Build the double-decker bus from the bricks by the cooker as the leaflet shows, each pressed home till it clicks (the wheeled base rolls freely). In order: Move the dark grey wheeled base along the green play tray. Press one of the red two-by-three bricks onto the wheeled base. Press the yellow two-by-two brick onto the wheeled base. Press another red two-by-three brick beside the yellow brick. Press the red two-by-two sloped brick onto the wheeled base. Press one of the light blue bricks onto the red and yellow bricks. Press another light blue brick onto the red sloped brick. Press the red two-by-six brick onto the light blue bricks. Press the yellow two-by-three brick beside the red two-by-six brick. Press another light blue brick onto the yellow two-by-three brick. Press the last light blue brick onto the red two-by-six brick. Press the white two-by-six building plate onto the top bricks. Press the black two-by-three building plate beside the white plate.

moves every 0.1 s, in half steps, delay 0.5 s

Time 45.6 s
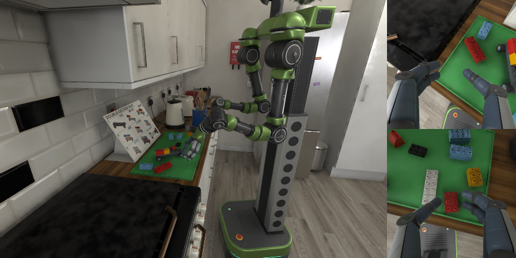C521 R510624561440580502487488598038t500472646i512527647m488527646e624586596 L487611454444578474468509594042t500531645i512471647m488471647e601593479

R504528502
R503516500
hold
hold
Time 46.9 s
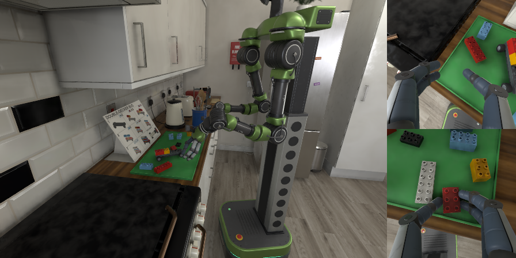C521 R510632562440580502487488598028t500476646i512521647m488522647e625585596 L487611454444578474468509594042t500531645i512471647m488471647e601593479

Rt500526488i500478491m500474489
Rm500473489
hold
hold
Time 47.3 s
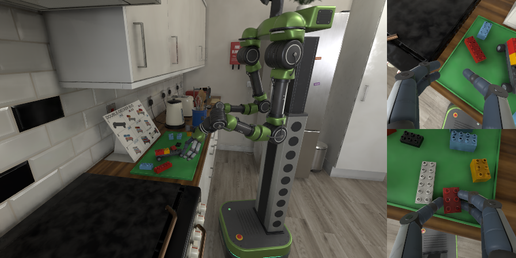C521 R510632562440580502487488598023t500480644i512519646m488521647e625585596 L487611454444578474468509594042t500531645i512471647m488471647e601593479

hold
R500492497
R497480490
R484464472500498500500
R470452449501494502500
R452450422501492502500
R440452401503490503500
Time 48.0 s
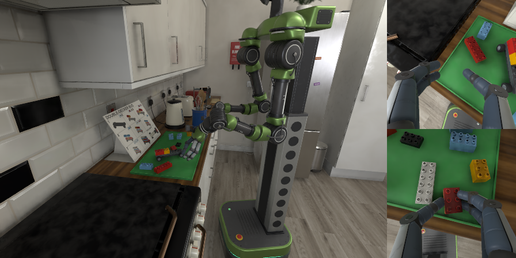C521 R510632562440580502487488598023t500480644i512519646m488522647e625585596 L487611454444578474468509594042t500531645i512471647m488471647e601593479

R431460388503490503500
R427468381503490503500t500525489m500472488
R426474379503490503500
R428480378503488503500
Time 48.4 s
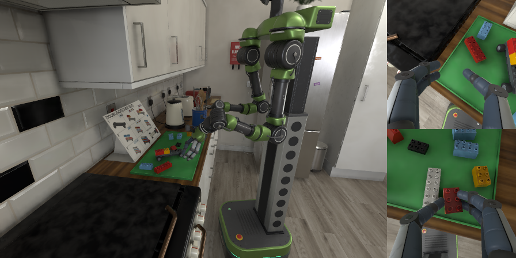C521 R505625555440580501485487598023t500481644i512519646m488522647e618588598 L487611454444578474468509594042t500531645i512471647m488471647e601593479

R427486381501488504500
R427492381501488504500
R429500382501490504500
R431506385501490504500
